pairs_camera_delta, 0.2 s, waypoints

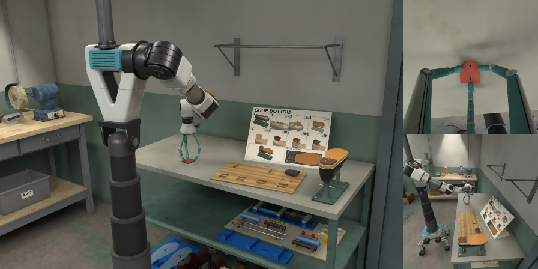R -69 132 2044, 3 96 27, 30 25 -92, 46, tips 0 -29 199, 25 14 199, -27 16 199. Base. Camera 1501, -3 -96 -27

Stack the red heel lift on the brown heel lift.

position x=-1 y=-18 z=-5 rotation rx=+0.6 ry=-0.1 rz=+0.2 grip=-15 thumb thumb_x=+0 thumb_y=+12 thumb_z=-3 index index_x=-16 index_y=-9 index_z=-5 middle middle_x=+16 middle_y=-9 middle_z=-4 | base forward=+0 left=+0 turn_left=+0.0
